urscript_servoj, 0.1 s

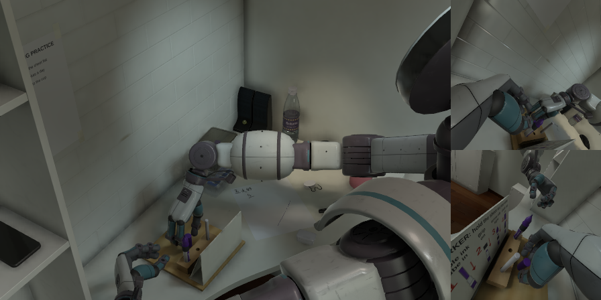R joints 64 14 -64 65 85 -68 -64, 708 90 50, -1 0 -100, -16 99 0, 32, tips 21 32 153, 34 85 154, 9 84 155. L joints 76 69 -109 103 70 25 76, 615 249 153, 16 -94 -31, -99 -17 -2, 15, tips 21 -40 153, 33 -75 155, 9 -76 155. Torso joints 551. Base. Camera -236 706 1177, 63 -51 -59, -65 -76 -3
servoj([1.1250, 0.2501, -1.1176, 1.1273, 1.4790, -1.1950, -1.1096]) # right
rq_move(186) # right
set_thumb([0.021, 0.032, 0.153]) # right
set_index([0.034, 0.085, 0.154]) # right
set_middle([0.009, 0.084, 0.155]) # right
servoj([1.3193, 1.2090, -1.9068, 1.7901, 1.2206, 0.4407, 1.3340]) # left
rq_move(223) # left
set_thumb([0.021, -0.040, 0.153]) # left
set_index([0.033, -0.075, 0.155]) # left
set_middle([0.009, -0.076, 0.155]) # left
set_torso([0.551])
set_base([0.000, 0.000, 0.0000])

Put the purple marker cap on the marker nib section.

rq_move(204) # right
set_thumb([0.021, 0.037, 0.153]) # right
set_index([0.034, 0.081, 0.154]) # right
set_middle([0.009, 0.079, 0.155]) # right
rq_move(222) # left
set_index([0.033, -0.076, 0.155]) # left
